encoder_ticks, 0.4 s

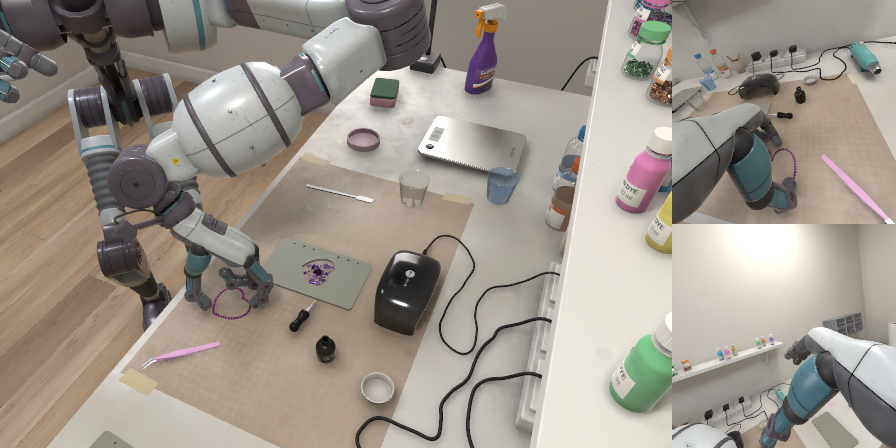R joints 98 35 -22 139 -127 85 -97, 614 -26 440, 29 76 -58, 92 -6 38, 119, tips 21 -14 152, 30 130 154, 6 130 155. L joints -44 145 66 125 63 -100 168, 660 124 15, 24 -11 -97, -31 -95 3, 38, tips 22 -18 143, 22 -99 145, 9 -54 93. Torso joints 276. Camera 1212 105 700, -67 25 -69, 35 94 0
3158,2443,1800,3624,601,3018,949,119,21,-14,152,30,130,154,6,130,155,1551,3701,2796,3466,2767,905,3959,38,22,-18,143,22,-99,145,9,-54,93,276

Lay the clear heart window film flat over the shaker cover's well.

3158,2443,1800,3623,600,3017,949,119,21,-14,152,30,130,154,6,130,155,1547,3702,2791,3463,2761,909,3961,38,22,-18,143,22,-99,145,9,-54,92,276
